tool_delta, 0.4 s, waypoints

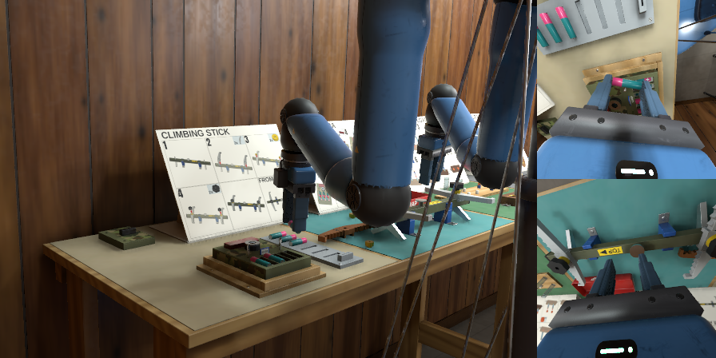R 450 262 1505, -2 98 18, -75 10 -66, 42. L 62 299 1147, -2 100 6, 31 6 -95, 50. Base. Camera 1226, 0 18 98, 100 -2 0

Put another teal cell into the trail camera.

R500499500 L469542498500498452496 B500500500
